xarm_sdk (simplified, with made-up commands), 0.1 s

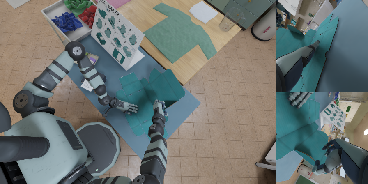R 577 -144 1029, 74 -15 -65, 20 98 0, 25, tips 13 13 91, 13 65 92, 5 36 62, -8 34 55. L 415 6 847, 11 -9 -99, -71 69 -14, 20, tips 47 -87 63, 22 -117 85, 5 -122 92, -14 -120 84. Base. Camera 310 -179 1814, 25 23 -94, 79 -61 6
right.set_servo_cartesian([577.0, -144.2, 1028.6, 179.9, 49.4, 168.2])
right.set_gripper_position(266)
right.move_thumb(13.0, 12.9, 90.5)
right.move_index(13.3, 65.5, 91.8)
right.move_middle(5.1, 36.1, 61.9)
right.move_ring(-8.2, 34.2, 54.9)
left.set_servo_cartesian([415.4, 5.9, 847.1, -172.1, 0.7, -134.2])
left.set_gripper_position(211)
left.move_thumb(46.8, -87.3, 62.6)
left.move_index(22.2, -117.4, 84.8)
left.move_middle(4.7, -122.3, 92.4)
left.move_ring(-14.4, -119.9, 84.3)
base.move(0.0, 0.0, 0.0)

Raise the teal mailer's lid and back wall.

right.set_servo_cartesian([560.4, -140.5, 1027.3, 179.9, 49.2, 168.1])
right.set_gripper_position(268)
right.move_thumb(13.0, 12.5, 90.3)
right.move_index(13.2, 65.3, 91.8)
right.move_middle(5.1, 36.4, 61.7)
right.move_ring(-8.3, 34.4, 54.2)
left.set_servo_cartesian([424.6, -0.5, 856.8, -176.0, 0.6, -134.7])
left.set_gripper_position(103)
left.move_thumb(46.9, -87.4, 62.7)
left.move_index(22.2, -119.9, 82.3)
left.move_middle(6.3, -99.5, 106.4)
left.move_ring(-14.9, -121.8, 81.9)
